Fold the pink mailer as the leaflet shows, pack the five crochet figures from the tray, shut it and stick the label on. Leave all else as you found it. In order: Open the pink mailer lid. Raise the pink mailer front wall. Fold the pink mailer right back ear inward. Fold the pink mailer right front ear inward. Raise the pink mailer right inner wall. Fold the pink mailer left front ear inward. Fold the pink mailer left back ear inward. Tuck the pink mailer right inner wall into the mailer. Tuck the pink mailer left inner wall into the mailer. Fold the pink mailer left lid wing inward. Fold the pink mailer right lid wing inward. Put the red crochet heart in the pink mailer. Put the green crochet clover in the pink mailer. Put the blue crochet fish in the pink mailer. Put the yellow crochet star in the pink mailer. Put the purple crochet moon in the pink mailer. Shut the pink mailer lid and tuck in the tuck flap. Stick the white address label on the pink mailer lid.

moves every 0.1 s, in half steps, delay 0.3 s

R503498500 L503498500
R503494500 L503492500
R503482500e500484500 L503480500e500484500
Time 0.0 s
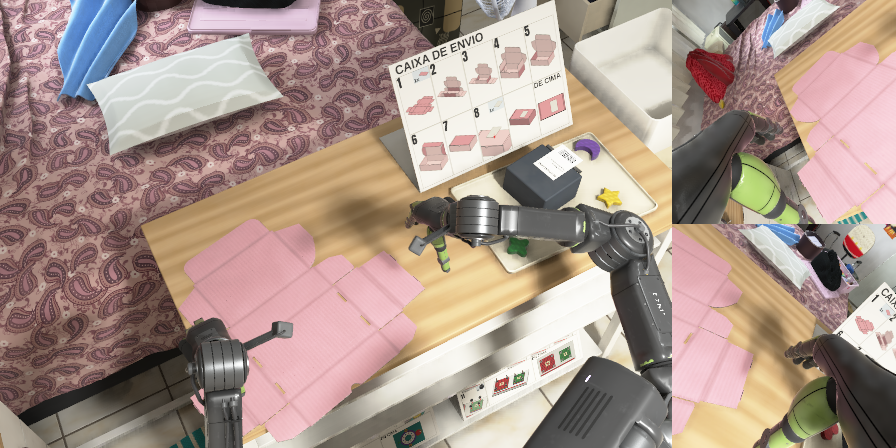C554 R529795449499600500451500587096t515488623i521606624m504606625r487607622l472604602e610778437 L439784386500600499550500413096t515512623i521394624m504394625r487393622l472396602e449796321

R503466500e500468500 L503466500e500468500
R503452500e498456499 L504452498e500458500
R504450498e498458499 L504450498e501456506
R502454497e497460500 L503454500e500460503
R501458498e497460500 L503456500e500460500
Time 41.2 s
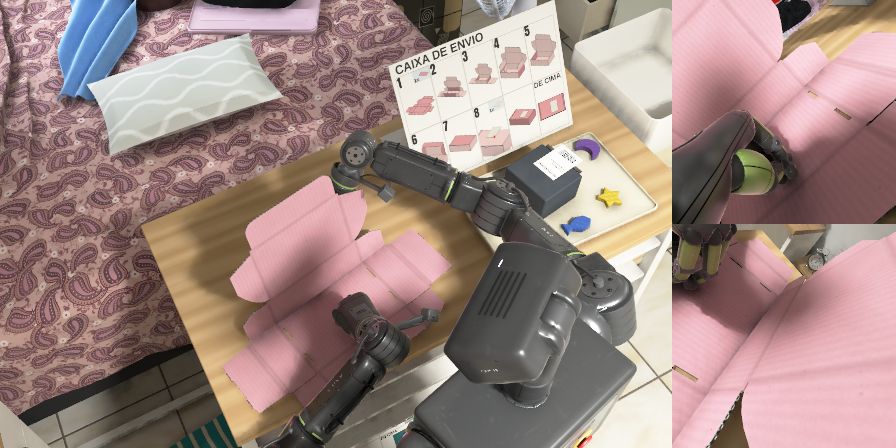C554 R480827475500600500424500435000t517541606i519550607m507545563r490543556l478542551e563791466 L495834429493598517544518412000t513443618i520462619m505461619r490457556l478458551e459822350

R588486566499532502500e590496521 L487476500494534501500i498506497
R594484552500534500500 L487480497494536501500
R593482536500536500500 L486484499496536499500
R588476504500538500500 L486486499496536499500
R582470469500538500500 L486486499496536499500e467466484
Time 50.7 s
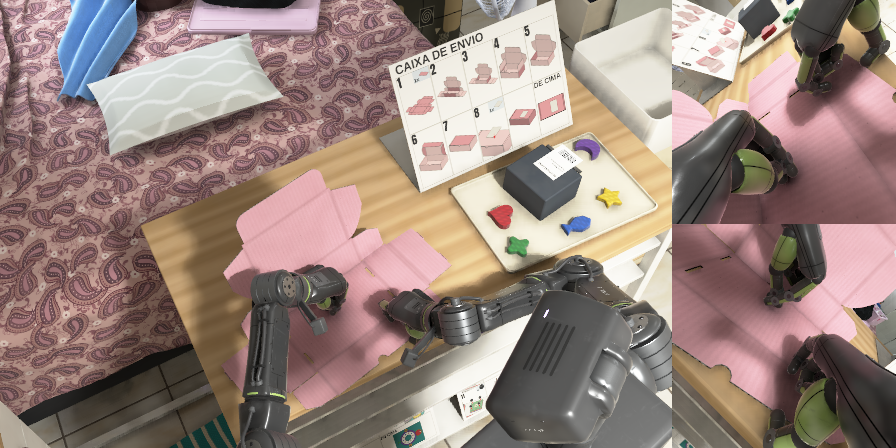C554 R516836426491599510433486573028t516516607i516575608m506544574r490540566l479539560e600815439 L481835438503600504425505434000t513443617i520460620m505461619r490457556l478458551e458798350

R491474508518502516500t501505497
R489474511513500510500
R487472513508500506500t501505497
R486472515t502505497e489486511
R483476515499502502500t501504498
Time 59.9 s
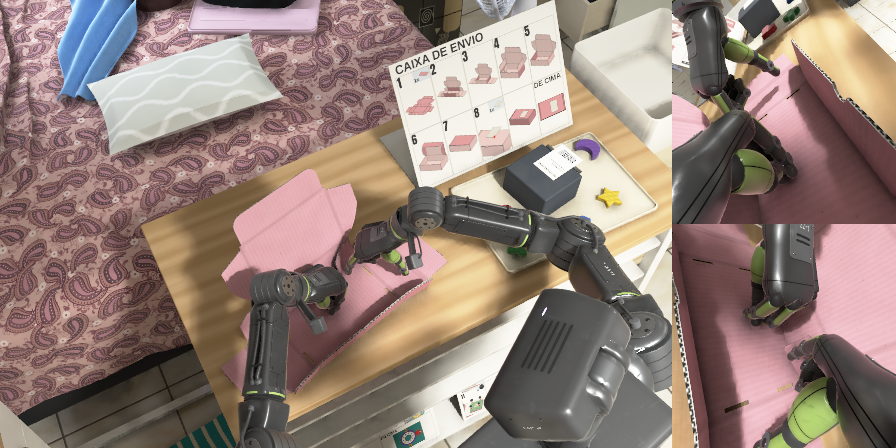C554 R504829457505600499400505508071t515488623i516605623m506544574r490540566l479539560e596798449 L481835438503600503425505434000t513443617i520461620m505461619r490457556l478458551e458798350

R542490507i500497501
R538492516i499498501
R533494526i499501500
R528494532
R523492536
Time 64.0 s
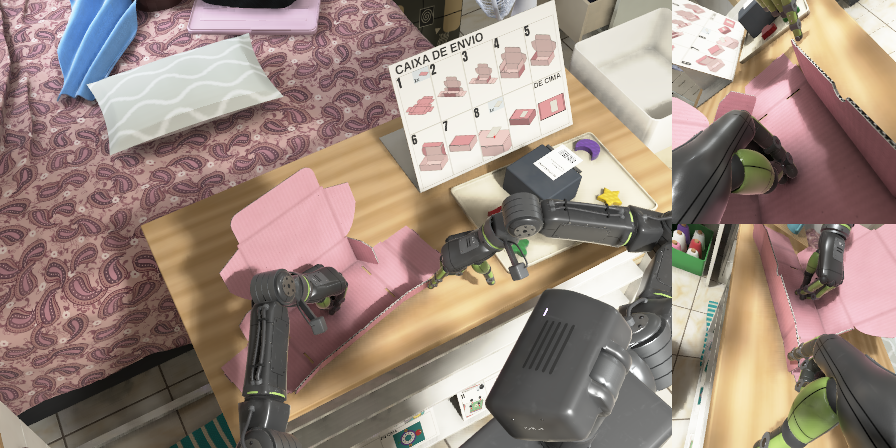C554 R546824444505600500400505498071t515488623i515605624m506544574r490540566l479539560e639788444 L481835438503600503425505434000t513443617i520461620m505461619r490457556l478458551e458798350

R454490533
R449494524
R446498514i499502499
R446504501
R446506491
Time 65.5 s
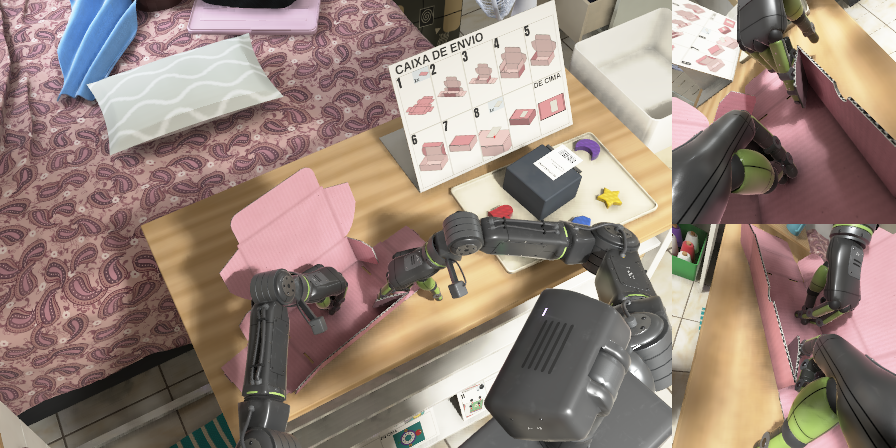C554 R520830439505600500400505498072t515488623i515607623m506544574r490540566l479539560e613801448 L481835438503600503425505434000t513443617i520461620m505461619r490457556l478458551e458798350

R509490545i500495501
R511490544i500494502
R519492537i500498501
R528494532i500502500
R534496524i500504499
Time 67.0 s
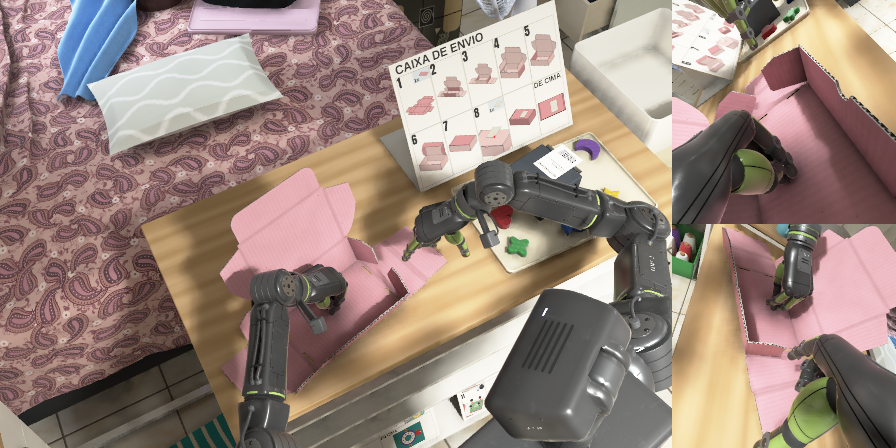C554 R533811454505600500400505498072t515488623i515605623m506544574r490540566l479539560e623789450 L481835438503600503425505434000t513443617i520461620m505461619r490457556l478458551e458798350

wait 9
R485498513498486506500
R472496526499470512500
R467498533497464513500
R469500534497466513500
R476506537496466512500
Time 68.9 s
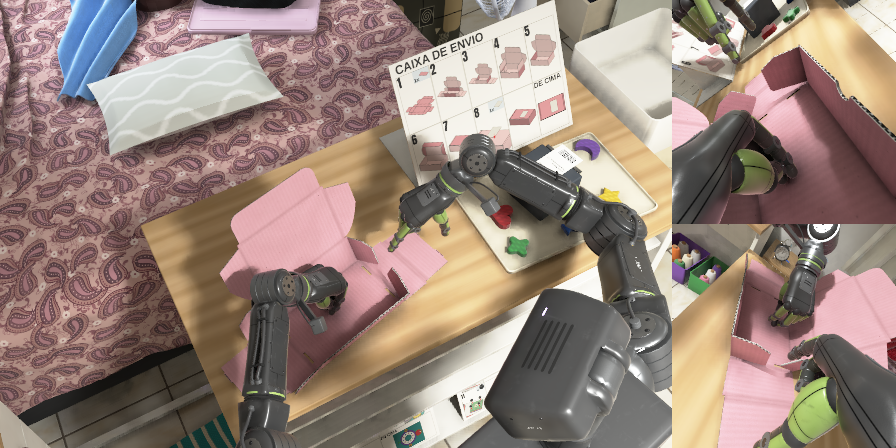C554 R525813465492600496408491463072t515488623i515605623m506544574r490540566l479539560e613792451 L481835438503600503425505434000t513443617i520461620m505461619r490457556l478458551e458798350

R512522527498478506500
hold
hold
hold
hold
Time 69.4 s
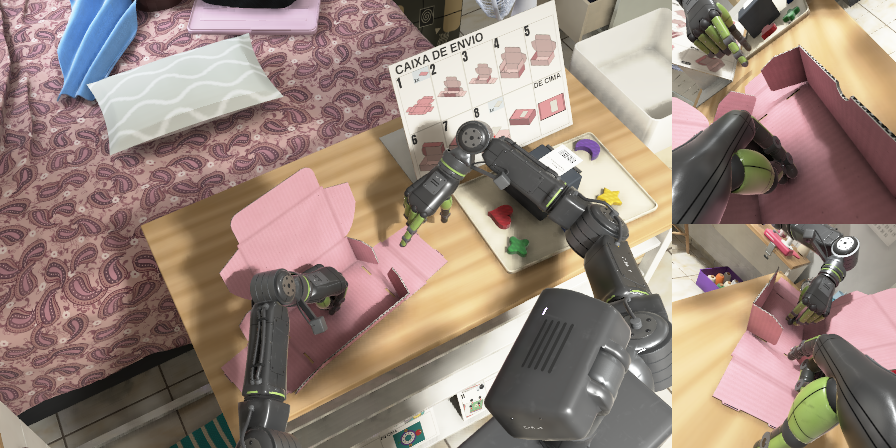C554 R530821476486598489423482438072t515488623i515605623m506544574r490540566l479539560e606793452 L481835438503600503425504434000t513443617i520461620m505461619r490457556l478458551e458798350

hold
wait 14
R498524503t500513502i499488502
R498548503t500518502i499481502
R497550500t500516501i500483501
R496536499t500512500i500488500
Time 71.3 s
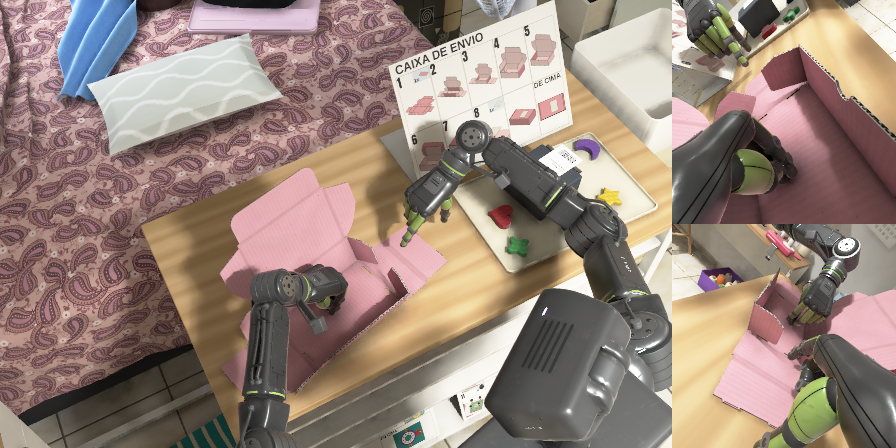C554 R530821476486598489424482438072t515488623i515605623m506544574r490540566l479539560e606793452 L481835438503600503425505434000t513443617i520461620m505461619r490457556l478458551e458798350

R492526497t500512500i500488500
R492520494t500505500i500496500
R489510491t501513499i501488499m500500498r500500498l500501498
R485510486t501524497i502480497m500500497r500500497l500500497
R482510484t502532494i503473494m500500497r500500497l501500497
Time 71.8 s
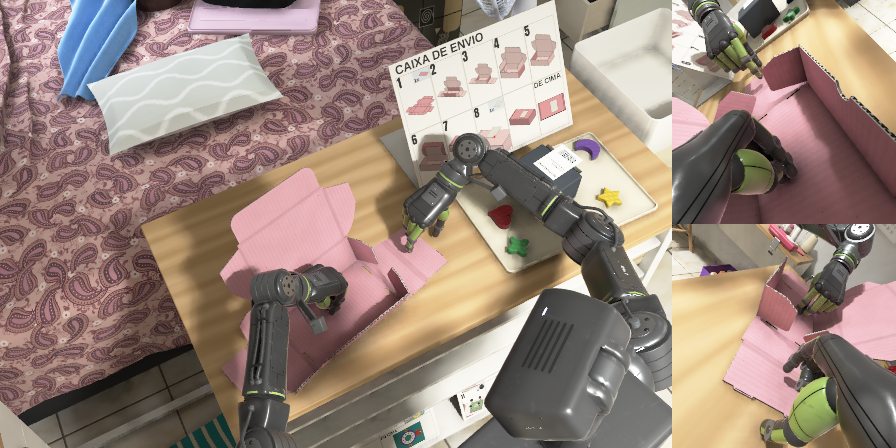C554 R529831476486598489424482438038t515510625i515582625m506544574r490540566l479539560e605797450 L481835438503600503425505434000t513443617i520461620m505461619r490457556l478458551e458798350

R484506485t502528493i503477493m500500497r500500497l501500497
R484504488t499493501i498514503m500500502r500500502l500500502
R484504488t500491501m500500502r500500502
Rt500491501 Li500501500
Rt499495501m500500502r500500501
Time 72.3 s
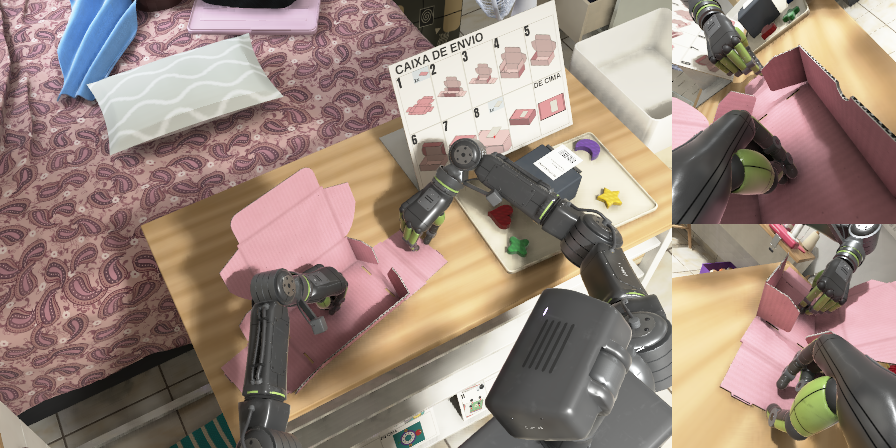C554 R527832475487599490423483438009t515525623i518553620m506544571r490540563l479539556e604798450 L481835438503600503425504434000t513443617i520461620m505461619r490457556l478458551e458798350

Rr500500501l500500501
Rt499499500
R498508499t499500500
R502498501500500497500t498500500
R505490504501500496500t498501500
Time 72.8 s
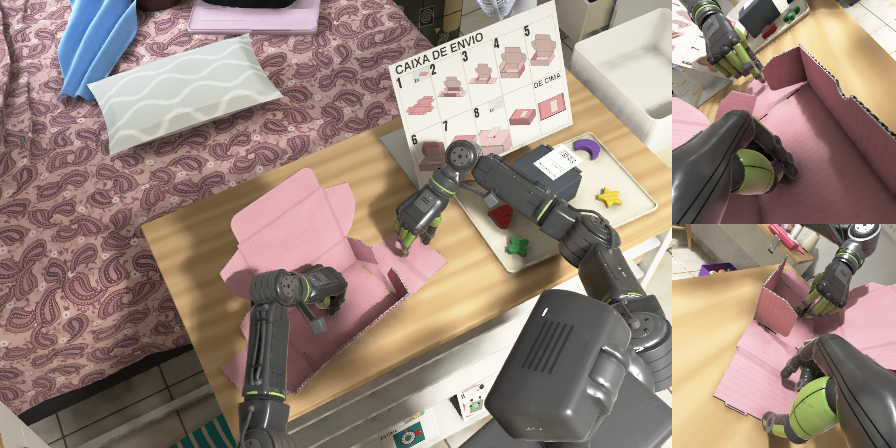C554 R525831473486599490424483438029t516516625i515575626m506543574r490540566l479539559e603798450 L481835438503600504425505434000t513443617i520461620m505461619r490457556l478458551e458798350

R513494510505500494500
R516506512508500493500t500502500
R511508509505500494500t501502500
hold
hold
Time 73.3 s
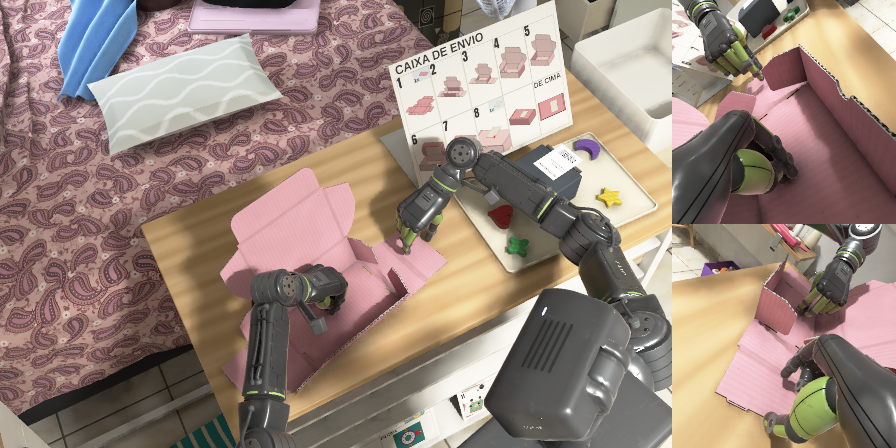C554 R527831475489599491423486438028t514516625i515575626m506543574r490540566l478539560e604797450 L481835438503600504425505434000t513443617i520461619m505461619r490457556l478458551e458798349

hold
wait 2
Rt500497501i500504501
Rt500488501i500514501
Rt500478500i500522500
Rt501478499i501522498
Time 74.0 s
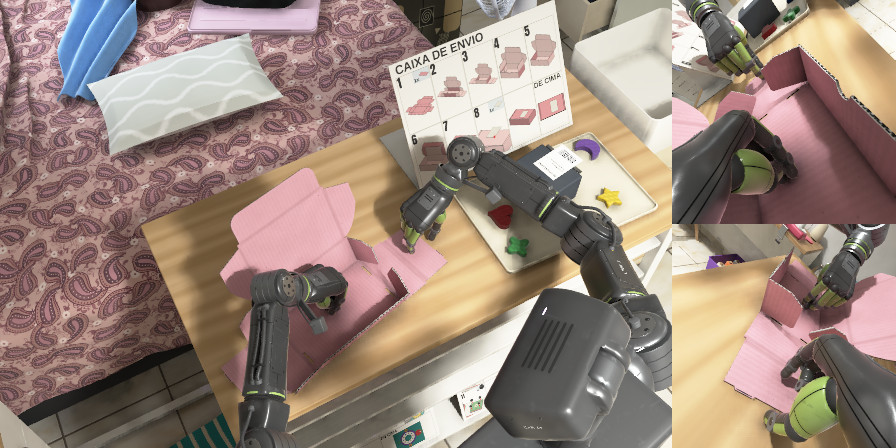C554 R529832476492599493423490437026t515518625i515575626m506543574r490540566l478539560e604796450 L481835438503600504425505434000t513443617i520461619m505461619r490457556l478458551e458798349

Rt501483498i501517497
Rt500489498i500509498
hold
hold
hold
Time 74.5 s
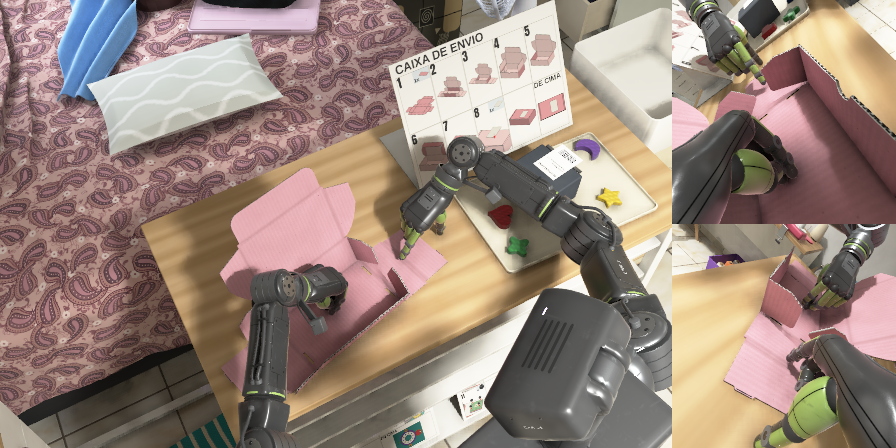C554 R529832476492599493423490437064t515494625i516602625m506543574r490540566l478539560e604796450 L481835438503600504425505434000t513443617i520461619m505461619r490457556l478458551e458798349

Rt500510501i500490501
Rt500516501i500483500
Rt500515498i500484497
Rt500512493i500486487
Rt501512485i501488484
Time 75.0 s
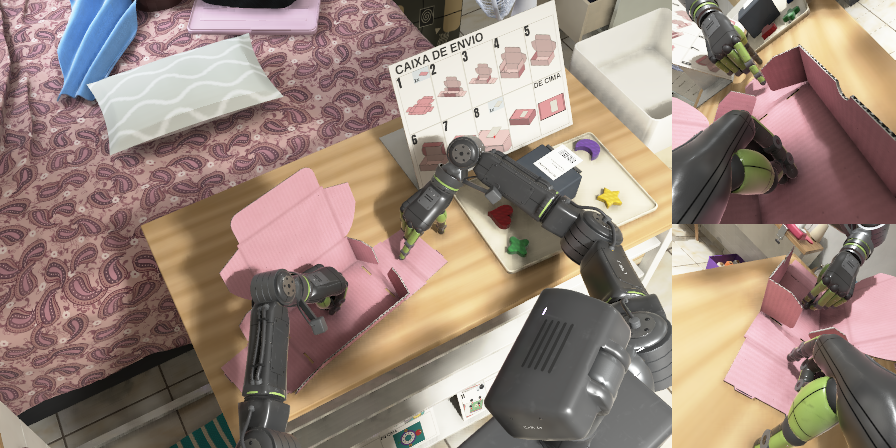C554 R529832476492599493423490438063t515493624i515599625m506543574r490540566l478539560e604796450 L481835438503600504425505434000t513443617i520461619m505461619r490457556l478458551e458798349

Rt501510485i501491487
Rt500505491i500497494
Rt500503496i500502500
Rt500505498i500497499m500500499r500500499l500500499
Rt500502499i500498500m500501500r499500500l501500500
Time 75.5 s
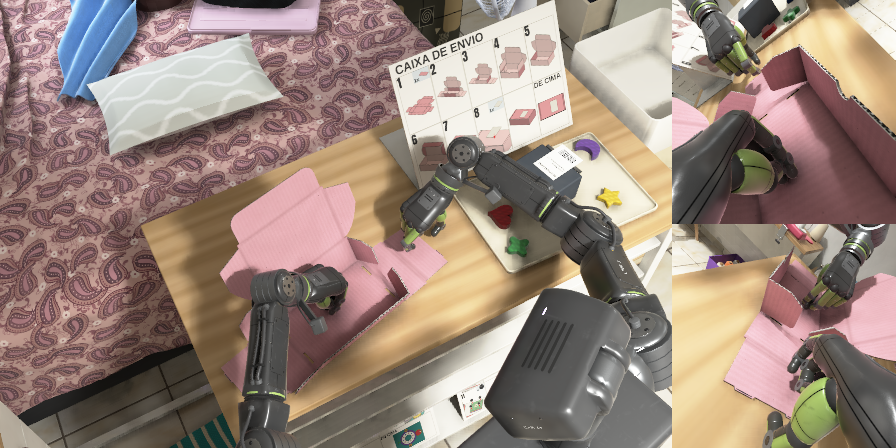C554 R529832476492599493423490438030t516515609i516576608m506543574r490540566l478539560e604796450 L481835438503600504425505434000t513443617i520461619m505461619r490457556l478458551e458798349

Rt500504499i501494498m500500499r500500499l501500499
Rt500500499i500500501m500500501r500500501l501500500
hold
Rt500499500l500500501
Ri500501500
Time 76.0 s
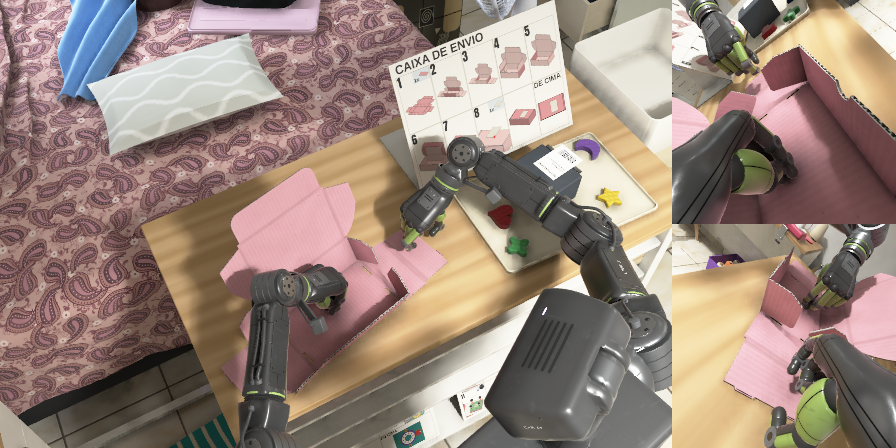C554 R529832476492599493423490438025t516519607i516574607m506544574r490540566l479539559e604796450 L481835438503600504425505434000t513443617i520461619m505461619r490457556l478458551e458798349

hold
Rm500500499
R498502499
R497514498501500498500
R494526495502500497500e500502500
R490526493
R487516490500500500500
R485508486499500502500
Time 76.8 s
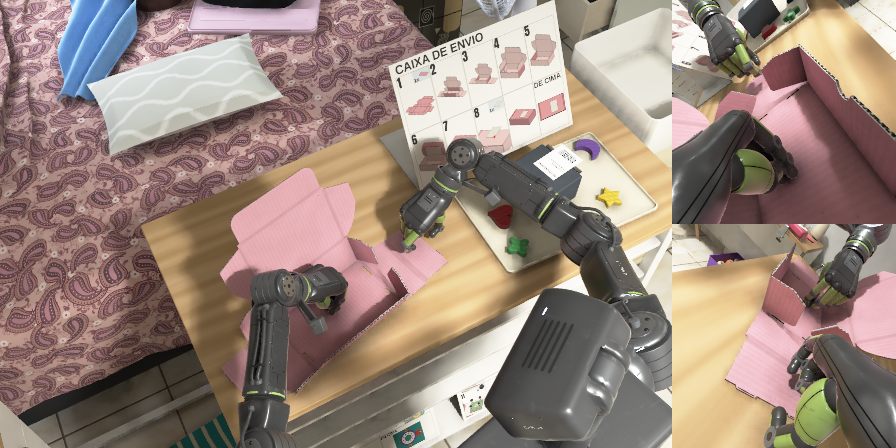C554 R529833476492600494423490437026t516519606i516575608m506544574r490540566l479539560e604797450 L481835438503600504425505434000t513443617i520461619m505461619r490457556l478458551e458798349

R484502485499500502500
R487502487499498502500
R489502489499498502500
hold
Rt501503499
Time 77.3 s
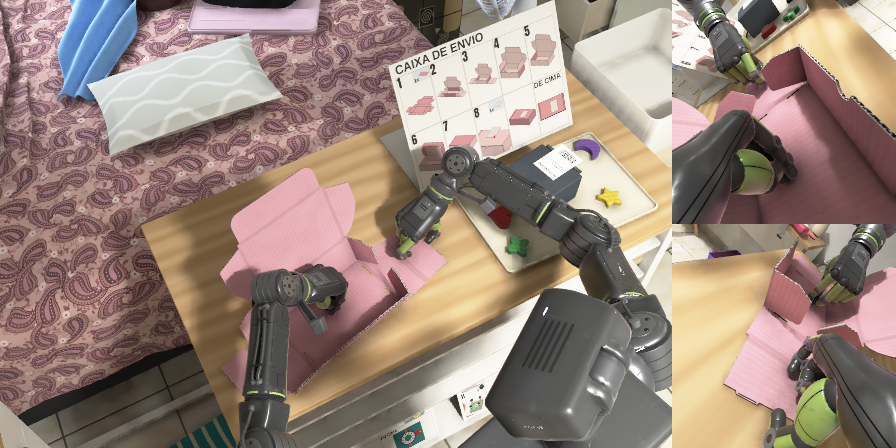C554 R526837474493600494422491438028t516517607i516575608m506544574r490540566l479539560e603798450 L481835438503600504425504434000t513443617i520462619m505461619r490457556l478458551e458798349

Rt501504499
hold
R490502490498498503500t501505499
R490494490489498511500t500506498
R490486490481500521500
R492478491480500525500 Li500500501
R492474491480500525500t500507497
R489468489479498524500
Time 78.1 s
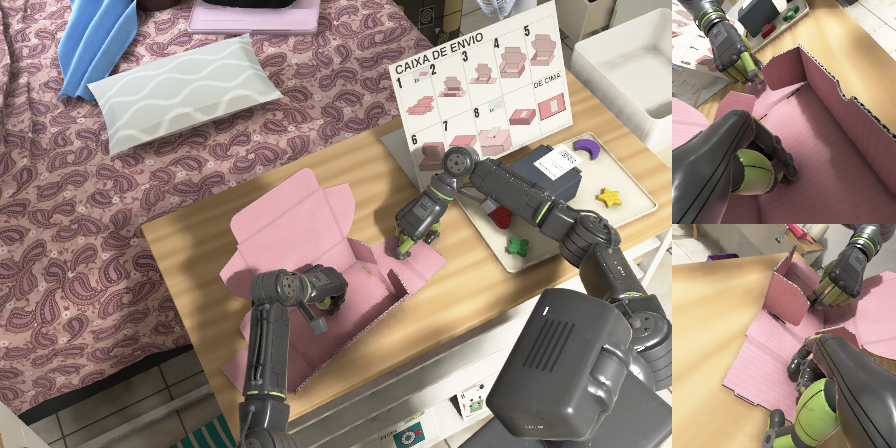C554 R526836474489599491423486438029t517516608i516575608m506544574r490540566l479539560e603798450 L481835438503600504425504434000t513443617i520462619m505461619r490457556l478458551e458798349

R485464486479498524500
R477462480488498516500t500507497
R473468476
R474474478501498498500
R484484488503498492500
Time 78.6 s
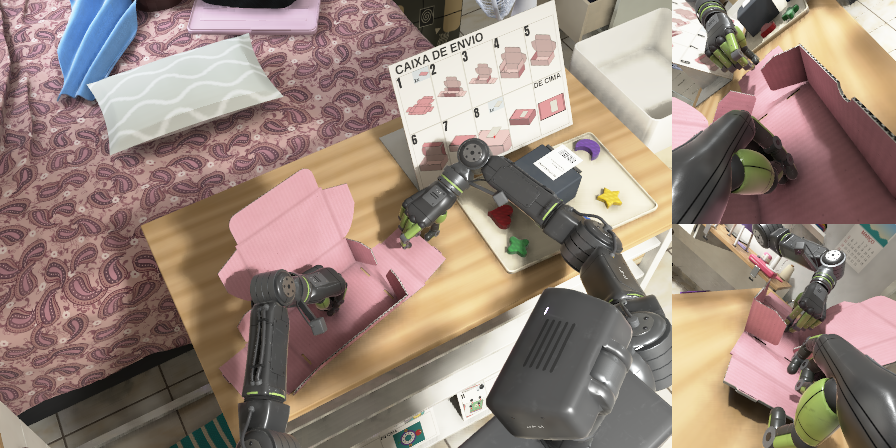C554 R525828473468591475429459443026t517518606i516575608m506544574r490540566l479539560e604801448 L480835438502600503425504434000t513443617i520463619m505461619r490457556l478458551e458798349

R507500508508500486500t500500501
R526514525515500481500t499497502
R530532526517500481500t500495502
R523542520516500482500
R513532510510500487500
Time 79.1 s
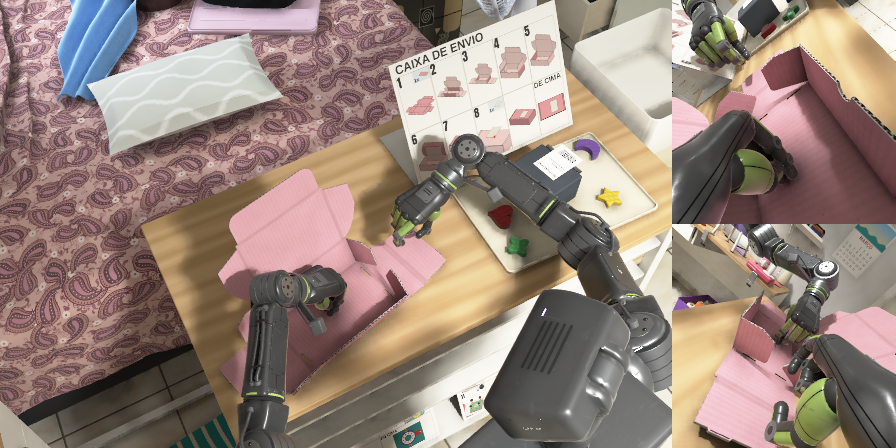C554 R522823471472593477428463441021t517524604i516575608m506544574r490540566l479539560e603799449 L480835438503600504425504434000t513443617i520462619m505461619r490457556l478458551e458798349

hold
hold
Rt499500500
hold
hold
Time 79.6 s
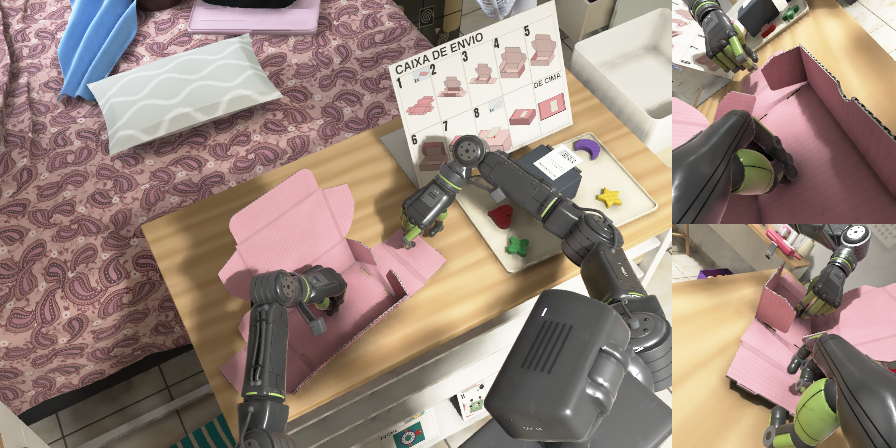C554 R528831475484598487424479438026t517519606i516575608m506544574r490540566l479539560e605798450 L480835438503600503425504434000t513443617i520462619m505461619r490457556l478458551e458798349

R495512496505500494500
R492524491509500489500
R489524489507500490500
R489516489505502494500
R486508489
R486504489501500498500
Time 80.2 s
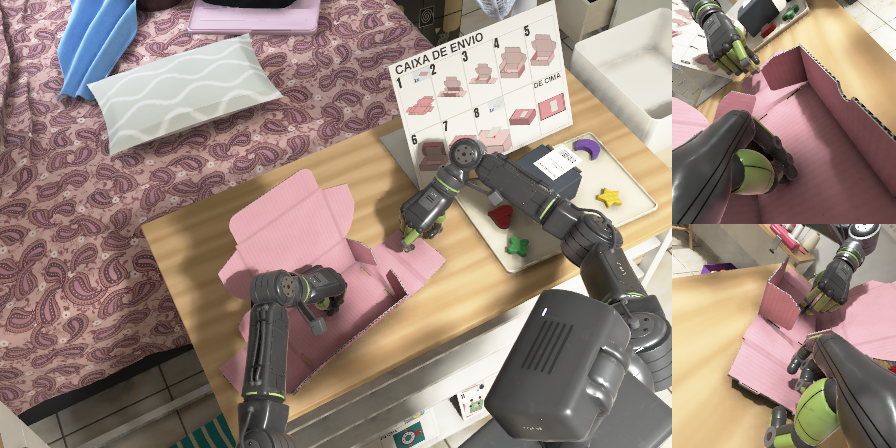C554 R527833475488599490423484438026t516519606i516575608m506544574r490540566l479539560e604798450 L480835438502600503425504434000t513443617i520462619m505461619r490457556l478458551e458798349

R489500491
R490496493t500501500
R489490491e500492503
R487482490499500502500
R486478489498500503500t500503499
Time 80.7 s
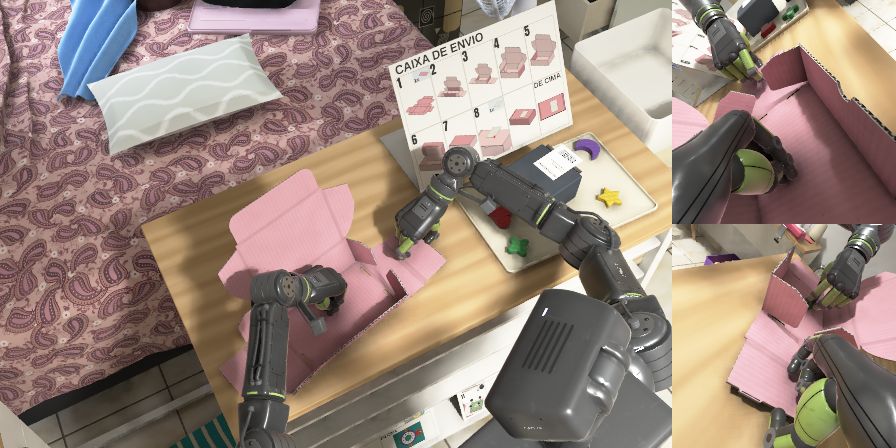C554 R526836473491599493422488438027t516517607i516575608m506544574r490540566l479539560e603799449 L480835438502600503425504434000t513443617i520463619m505461619r490457556l478458551e458798349

R484476485496498505500
R479472481496498505500t500504499
R476472479495500504500t500505499
R473476476495500504500
R476476482496500505500t500503499
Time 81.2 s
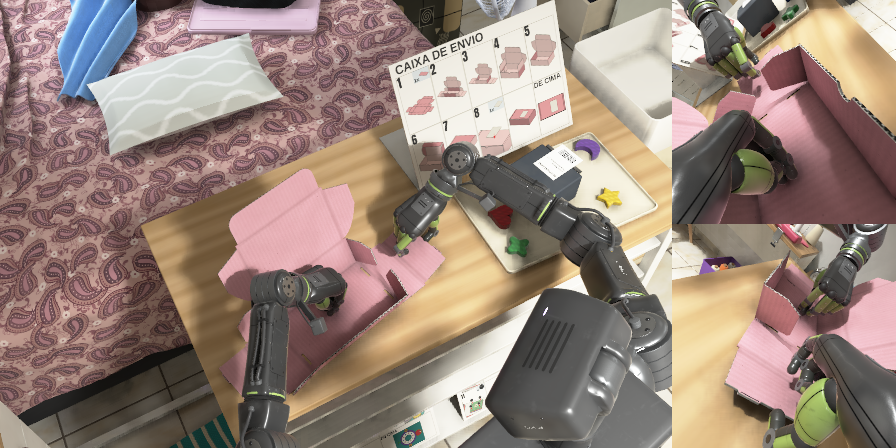C554 R524831472489599492423486438028t516516607i516575608m506544574r490540566l479539560e604797450 L480835438502600503425504434000t513443617i520463619m505461619r490457556l478458551e458798349

R475478480495500506500
R474482478496500505500
R482488484
Rt500501500
hold
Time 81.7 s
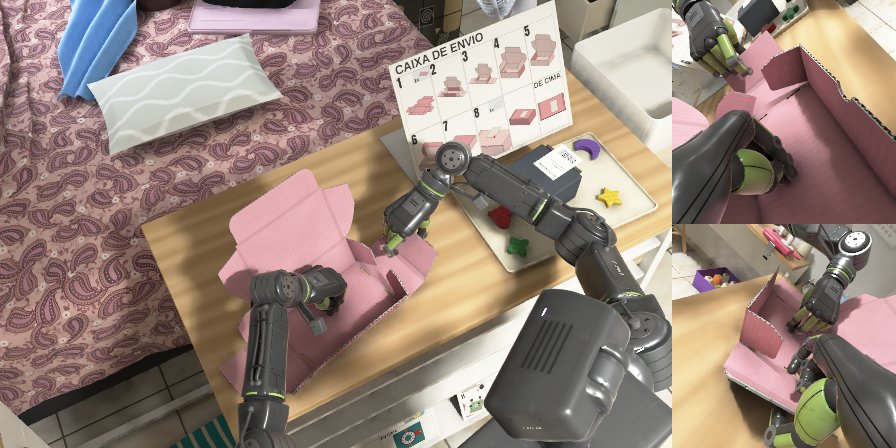C554 R519825467486598489423482439025t516520606i516575608m506544574r490540566l479539560e601797450 L480835438503600503425504434000t513443617i520462619m505461619r490457556l478458551e458798349

hold
R490484493495500506500
R482468484490500513500t500501500
R477462480489500514500t500500501
R476464479489500514500t500499500
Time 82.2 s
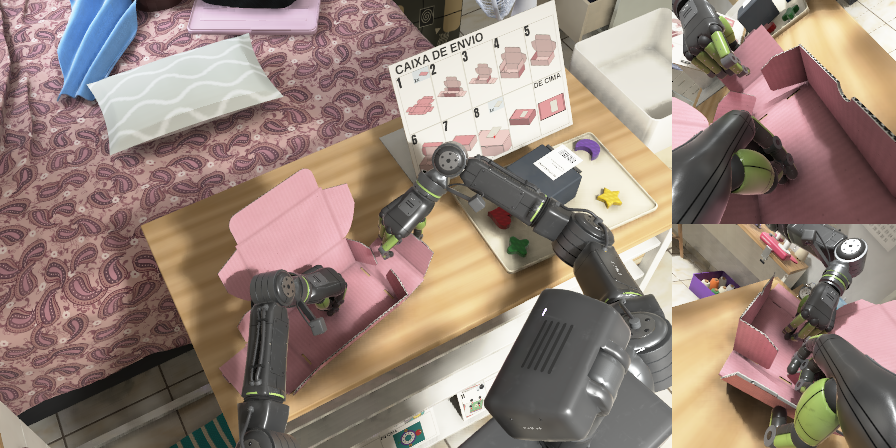C554 R516823464484598487424479439025t516520606i516575608m506544574r490540566l479539560e600797450 L480835438502600503425504434000t513443617i520463619m505461619r490457556l478458551e458798349

R473468476490500513500
R470472474489500511500
R466478472489500511500
R465484470490500513500t501501500
R463490469491500511500r500500499
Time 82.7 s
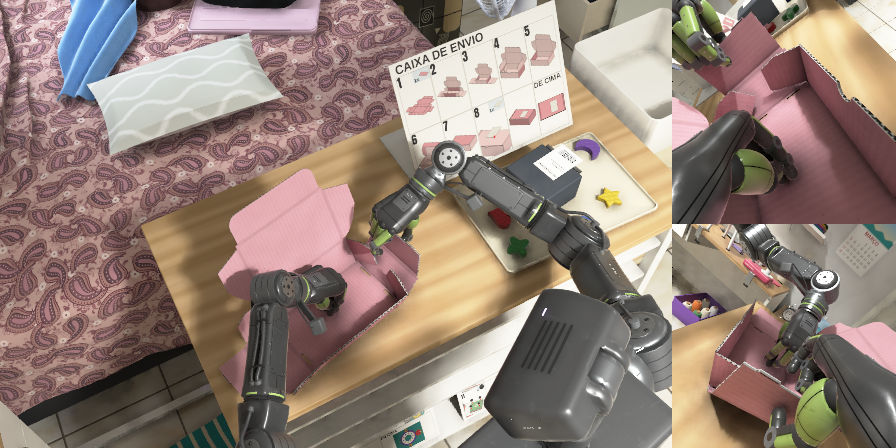C554 R509813458471593478427464442026t516518606i516575608m506544574r490540566l479539560e598798449 L480835438503600503425504434000t513443617i520463619m505461619r490457556l478458551e458798349

R462494468490500510500e486512492
R463502469490502510500t501502500
R463506469493502510500t501503499
R465510470494500508500
R468512473494500508500t500505498
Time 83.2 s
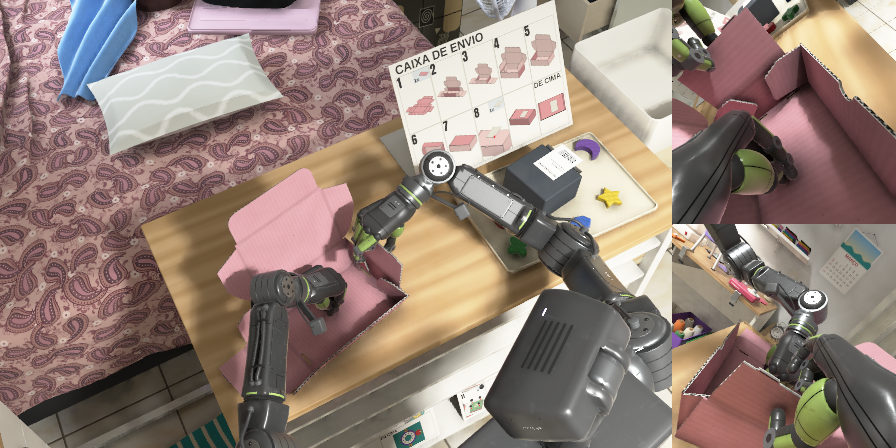C554 R500809451462588470432452445028t516517607i516575608m506544574r490541567l479539560e594801448 L480835438503600503425504434000t513443617i520463619m505461619r490457556l478458551e458798349

R476514479t500507498r500497496
R492512494497502500500t500505498r500499499
R515498514502500497500
R531494529505500494500
R537492534506500492500t500500501
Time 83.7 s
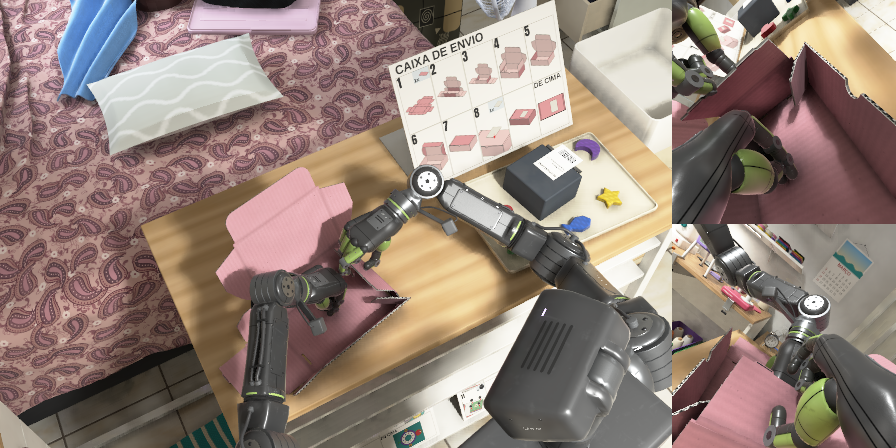C554 R493811445458584467435446447025t517520606i516575608m506544574r490540565l479539560e590805445 L480835438503600503425504434000t513443617i520462619m505461619r490457556l478458551e458798349

R539494535507500490500t500498501
R539502535506500489500t499497501m500500501
R539508535506500489500
R537514531507500490500
R537518531507500490500
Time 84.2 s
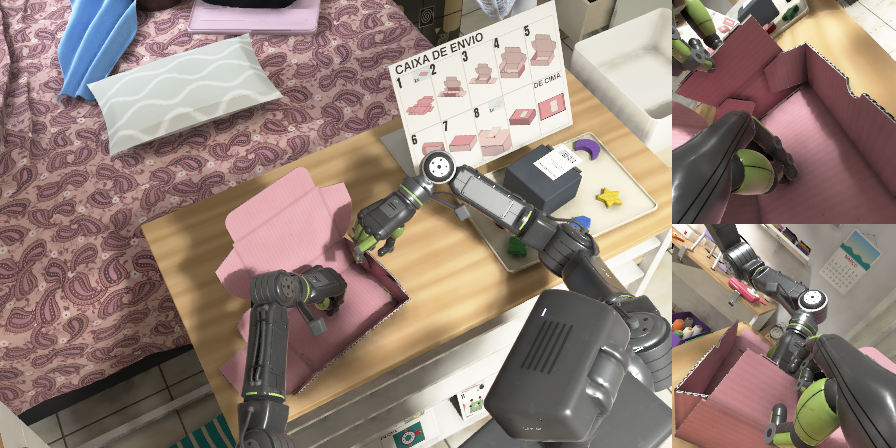C554 R502809452463588471431453444024t517521606i516575608m506544574r490540566l479539560e594801448 L480835438503600503425504434000t513443617i520462619m505461619r490457556l478458551e458798349

R535526530507500490500
R534526528509500489500t500499500m500499500
R530518526508500486500
R526502522508500486500
R513478513507500490500e503472512
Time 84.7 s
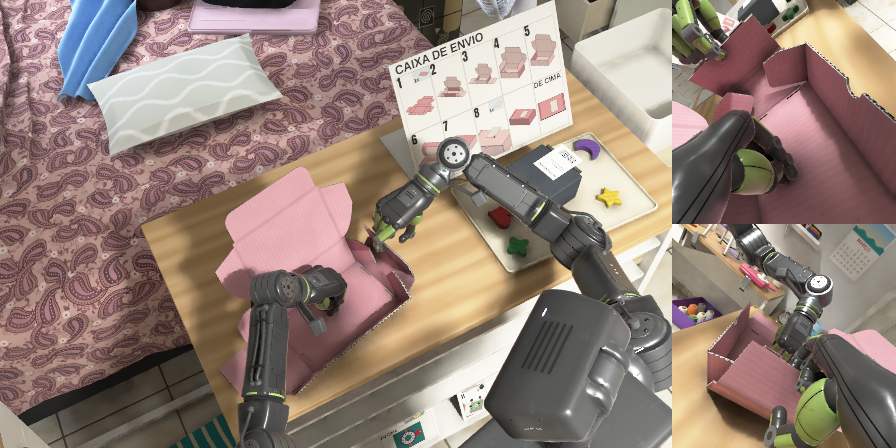C554 R513813461470593477428462442026t516519606i516576608m506544575r490540566l479539560e599799449 L480835438503600503425504434000t513443617i520463619m505461619r490457556l478458551e458798349

R504456505506498492500
R500446500505498494500
R498448499505500494500
R500468500
hold
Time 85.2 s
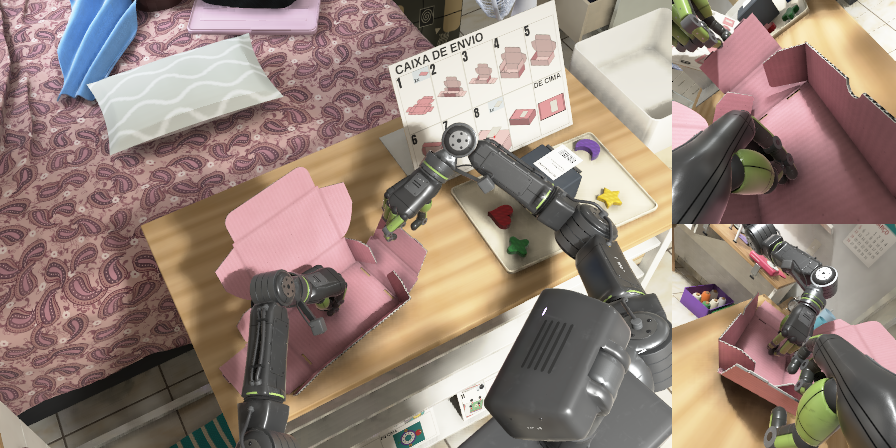C554 R518808466479596483425473440026t516518606i516575608m506543575r490540566l479539560e601793452 L480835438503600503425504434000t513443617i520463619m505461619r490457556l478458551e458798349

hold
hold
R499514504495500506500
R501530506490500513500
R499538502490500513500
R494536498494500508500
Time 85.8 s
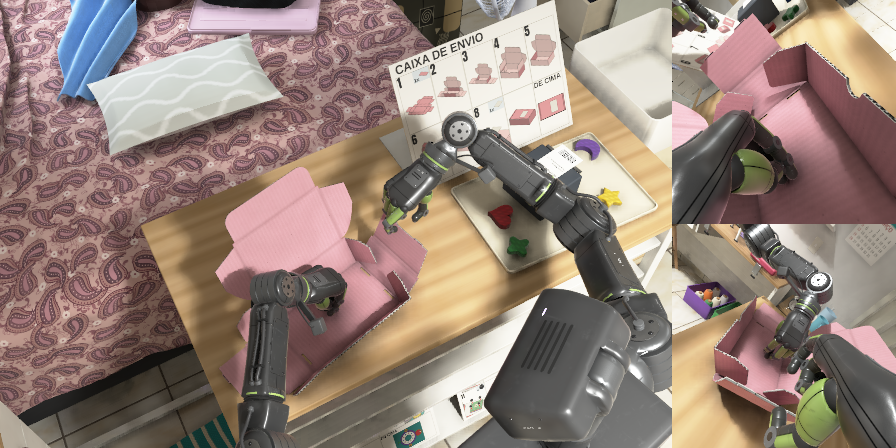C554 R518803466481597485424476439026t516518606i516575608m506543575r490540566l479539560e600789453 L480835438503600503425504434000t513443617i520463619m505461619r490457556l478458551e458798349

R489536494
R490532493
R494520495
R497506498
R498500499
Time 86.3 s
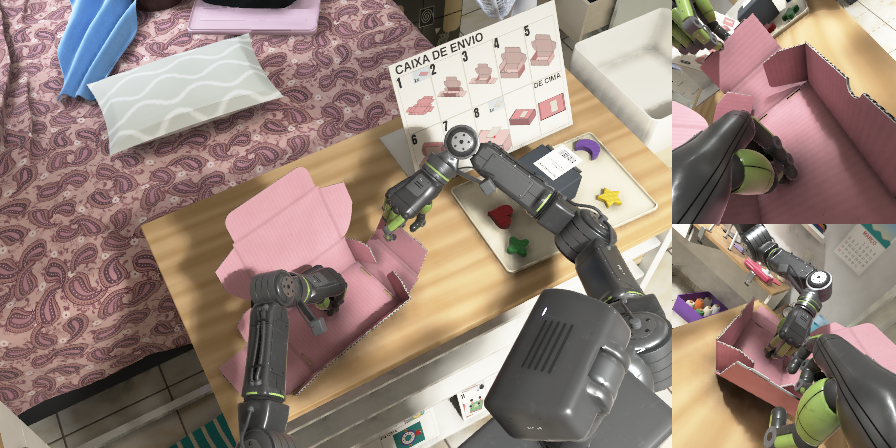C554 R517812466473594479427466441026t516518606i516575608m506543575r490540566l479539560e601796451 L480835438503600503425504434000t513443617i520463619m505461619r490457556l478458551e458798349

hold
Rt501504501i501495500
hold
Rt501504500i501495500
Ri500495500
Ri500495500
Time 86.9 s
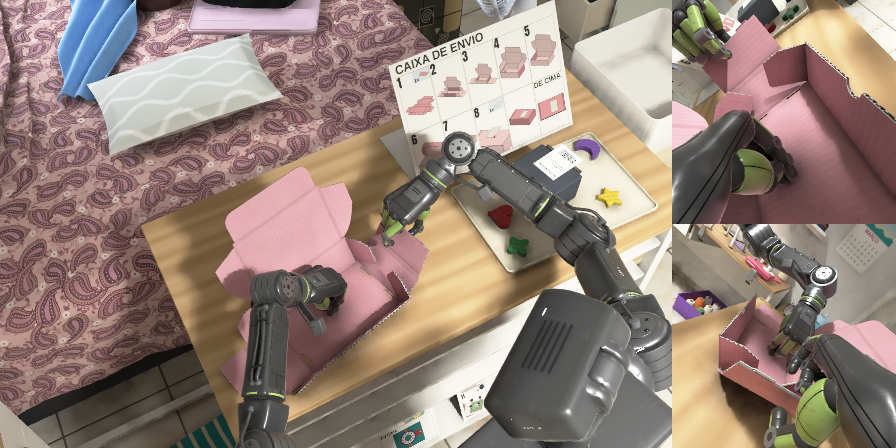C554 R516815465473594479427466441025t516519606i517574608m506543575r490540566l479539560e601797450 L480835438503600503425504434000t513443617i520463619m505461619r490457556l478458551e458798349

Rt500502500i500495500
Rt500503500i501495500
Rt500504500i501495500
Rt501504500i501495500
Rt500504500i500495500
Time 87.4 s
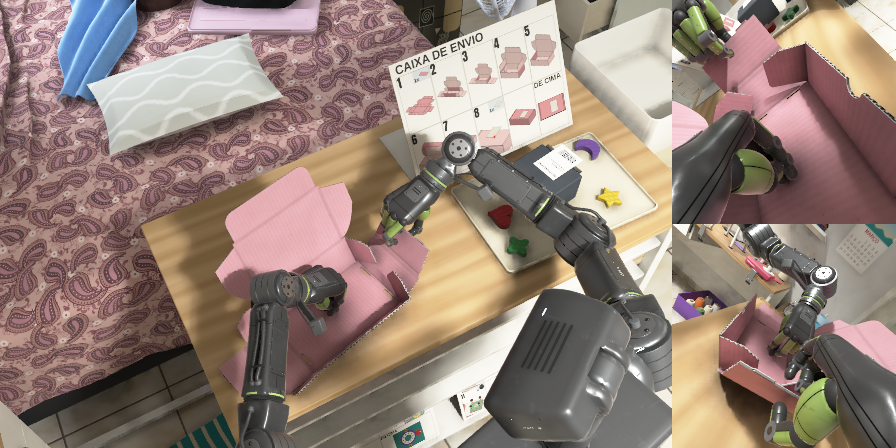C554 R516815465473594479427466441016t517523606i517566608m506543575r490540566l479539560e601797450 L480835438503600503425504434000t513443617i520463619m505461619r490457556l478458551e458798349

Rt500504500i500495500
Rt500504500i500495500
Rt500504500i501495500
Ri501495500
Rt500500499i500499499
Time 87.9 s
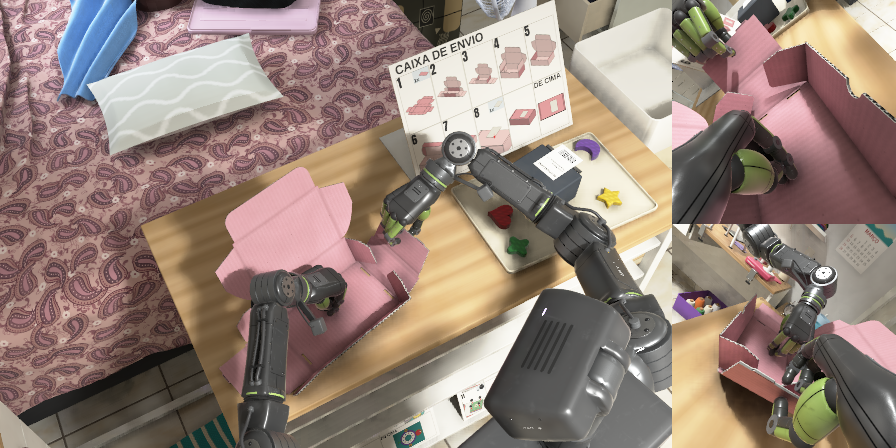C554 R516815465473594479427466441006t517529607i518559608m506543575r490540566l479539560e601797450 L480835438503600503425504434000t513443617i520463619m505461619r490457556l478458551e458798349

Rt501503497i501497497m500501498r500500499l500500498
Rt501507496i501494495m500500497r500500497
Rt501510495i501492495m500500497l501500497
Rm500500497r500500497l501501497
Rt501510496i501493498m500500497r500500497
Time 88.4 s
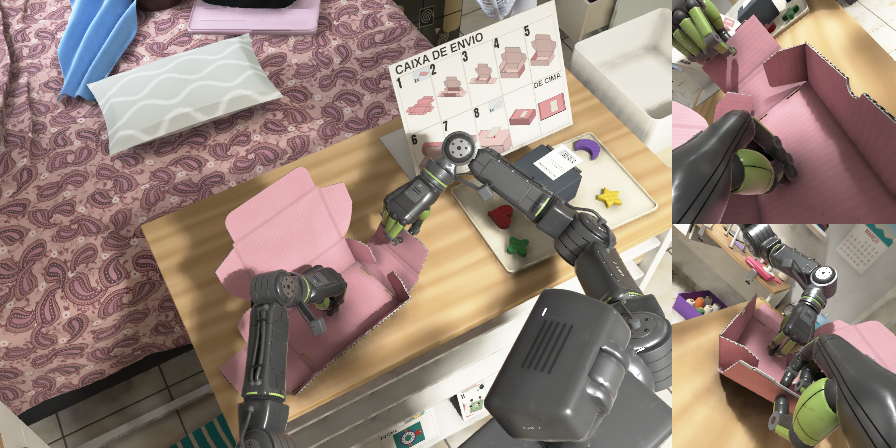C554 R516815465473594479427466441001t517532606i519553607m506543574r490540565l479539560e601797450 L480835438503600503425504434000t513443617i520463619m505461619r490457556l478458551e458798349

Rm500500497l501500498
Ri501493497m500500497r500500497l500500498
Rt501510494m500500497l500500498
Rm500500497r500501497l500500498
Rm500500497l500501498
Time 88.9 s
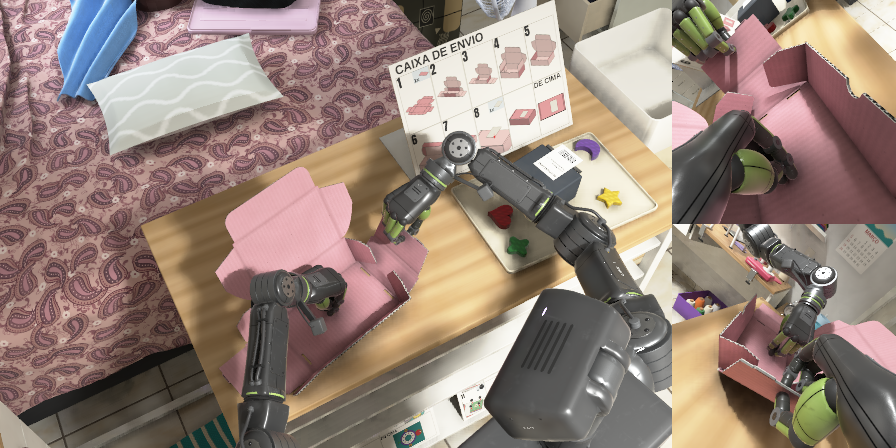C554 R516814465473594479427466441000t518535606i520549606m506544570r490540561l479540555e601797450 L480835438503600503425504434000t513443617i520463619m505461619r490457556l478458551e458798349

hold
R497498498502500497500m500500497r500501498l500501498
R489496491510500487500
R481492483518498476500
R476490479522498471500t501509495m500501499r499502499l500501500
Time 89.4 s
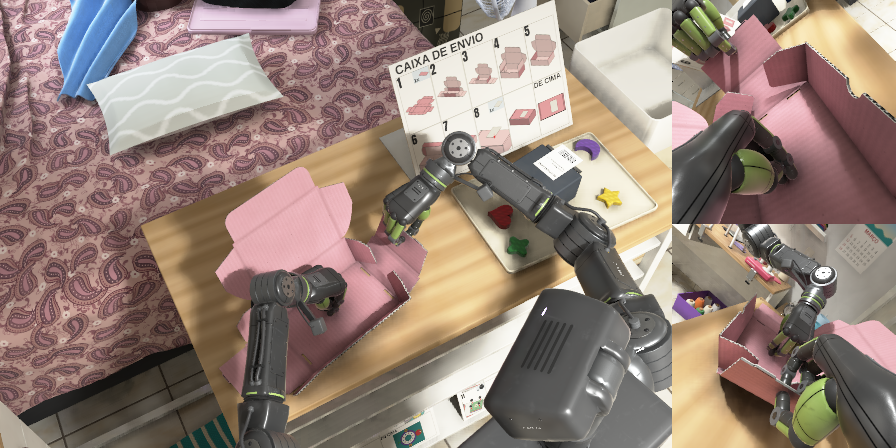C554 R516815465473594479427466441000t518535606i521549606m506545566r490541558l479540553e601797450 L480835438503600503425504434000t513443617i520463619m505461619r490457556l478458551e458798349

R476492479523500470500
R479498481525500471500
R481502483525500471500
R482508484523500470500e461466505
R483514487523498470500e459470501
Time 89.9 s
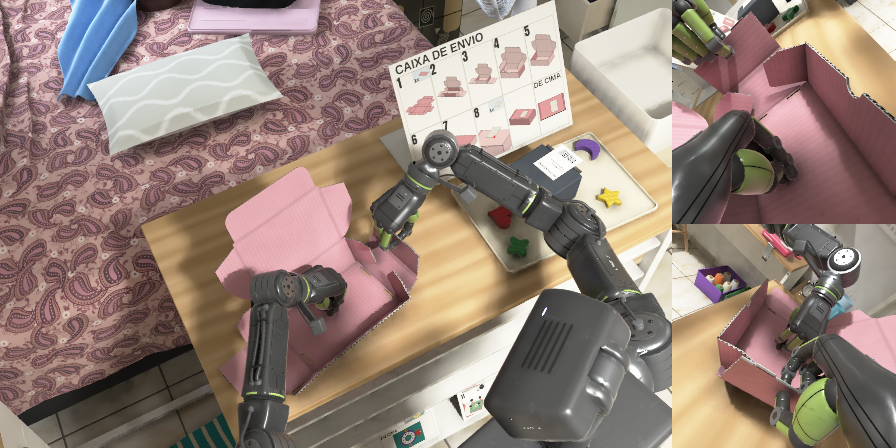C554 R512813462493600494422490438000t518536606i521549606m506545563r490543555l478542551e595791452 L480835438503600503425504434000t513443617i520463619m505461619r490457556l478458551e458798349

R487524490522498471500
R490532493521500473500t501509496i500492495
R494538495518500476500
R495536496513500483500
R497524498507500490500
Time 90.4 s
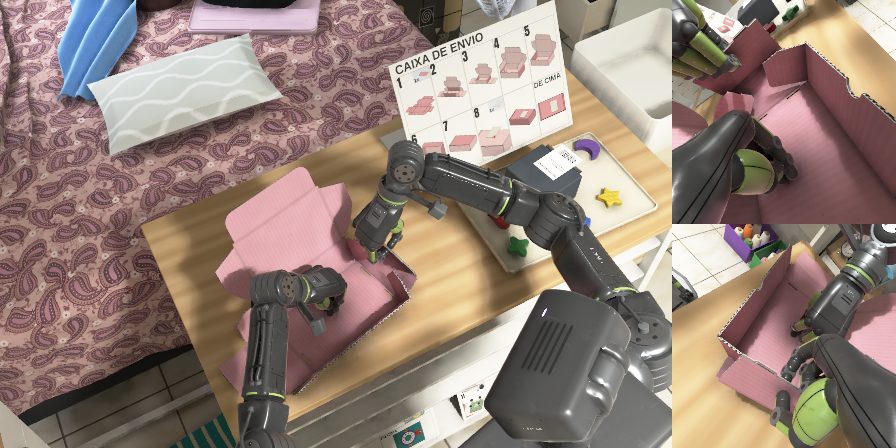C554 R509815459519597516425525439000t518536605i521550606m506545563r490543555l478542551e584783453 L480835438502600503425504434000t513443617i520462619m505461619r490457556l478458551e458798349

Ri501490492
hold
hold
R503494502490498513500
R507484508481498521500
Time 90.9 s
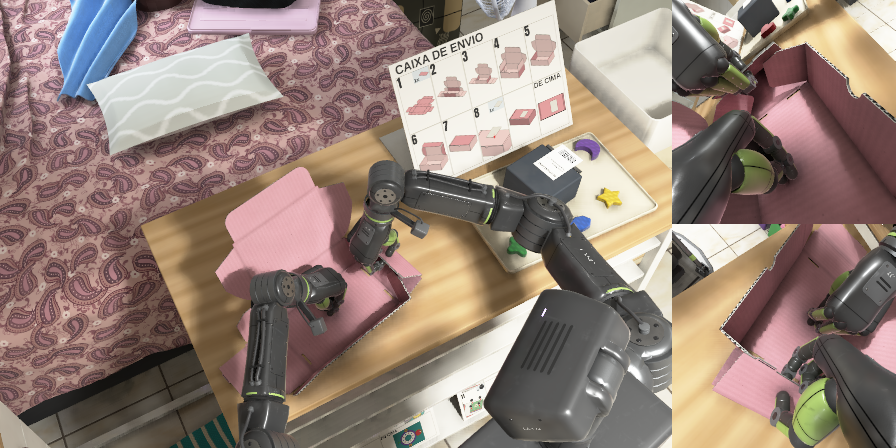C554 R509821459532591526429542444000t518535606i520551608m506545563r490543555l478542551e579783451 L480835438503600503425504434000t513443617i520463619m505461619r490457556l478458551e458798349

R511480511478500526500
R513480513478500526500
R516484515478500526500
R516486515479500524500
R510492510488500516500
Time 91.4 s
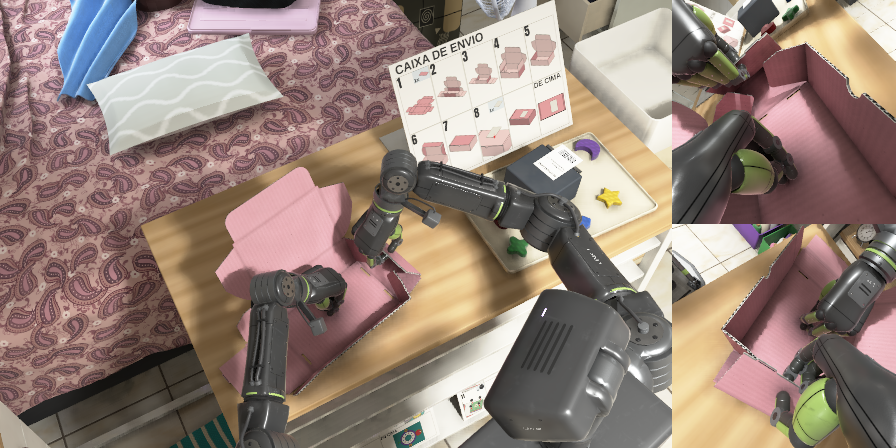C554 R510818460521596518425527440000t518535606i520550607m506545563r490543555l478542551e584784453 L480835438503600503425504434000t513443617i520462619m505461619r490457556l478458551e458798349

hold
hold
Rt501507497i501494495
Rt500502499i500498498
Rt500499500i500501500
